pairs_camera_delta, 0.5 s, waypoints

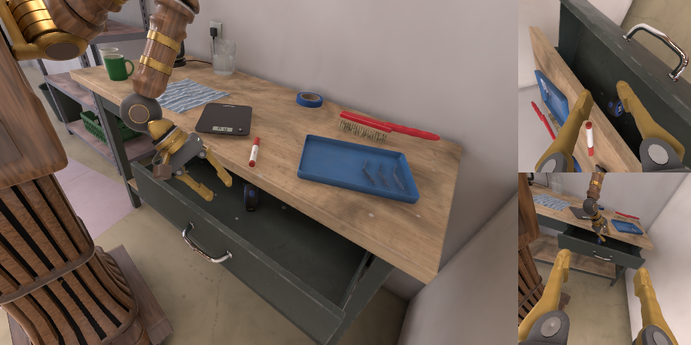R -378 69 160, 57 -20 79, 79 38 -48, 100. L -95 31 551, 60 69 41, -79 58 20, 40. Camera 546, 8 -78 -61

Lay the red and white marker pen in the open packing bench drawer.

R: position x=+0 y=+0 z=+0 rotation rx=-0.1 ry=+0.1 rz=+0.1 | L: position x=+82 y=-138 z=+108 rotation rx=-5.1 ry=-4.3 rz=+35.7
